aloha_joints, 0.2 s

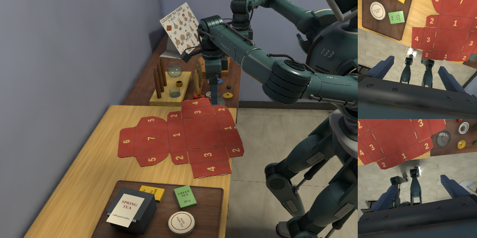R joints 117 56 -95 121 -68 97 -114, 358 -214 303, 0 0 -100, 0 -100 0, 110. L joints 115 27 -95 87 112 -98 61, 471 101 341, 0 0 -100, 0 -100 0, 110. Torso joints 405. Base. Camera 473 1013 878, 11 -81 -57, -99 -6 -10
[2.011, 0.468, -1.653, 1.518, 1.958, -1.708, 1.061, 1.00, 2.044, 0.986, -1.654, 2.116, -1.185, 1.701, -1.997, 1.00, 0.405, 0.000, 0.000, 0.000]

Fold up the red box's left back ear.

[2.014, 0.471, -1.652, 1.525, 1.959, -1.708, 1.065, 1.00, 2.047, 0.987, -1.652, 2.121, -1.183, 1.702, -1.992, 1.00, 0.405, 0.042, -0.007, 0.001]
